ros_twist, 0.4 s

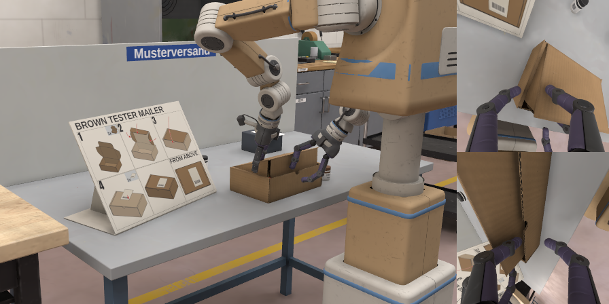R 314 14 82, 51 35 -79, -84 -1 -54, 38, tips 0 -27 146, 0 27 146. L 381 118 114, 41 -21 -89, 41 -83 38, 40, tips 0 29 146, 0 -28 147. Base. Camera -700 1246 548, 71 -66 -25, -68 -73 2

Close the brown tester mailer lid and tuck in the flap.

right_twist: {linear: {x: -0.006, y: -0.001, z: 0.002}, angular: {x: 0.00, y: 0.00, z: 0.00}}
right_gripper: {position: 0.046}
right_thumb: {thumb_x: 0.000, thumb_y: -0.004, thumb_z: -0.001}
right_index: {index_x: 0.000, index_y: 0.000, index_z: 0.000}
left_twist: {linear: {x: 0.000, y: 0.001, z: -0.003}, angular: {x: 0.00, y: 0.00, z: 0.00}}
left_gripper: {position: 0.037}
left_thumb: {thumb_x: 0.000, thumb_y: 0.000, thumb_z: 0.000}
left_index: {index_x: 0.000, index_y: 0.000, index_z: 0.000}
cmd_vel: {linear: {x: 0.000, y: 0.000}, angular: {z: 0.000}}
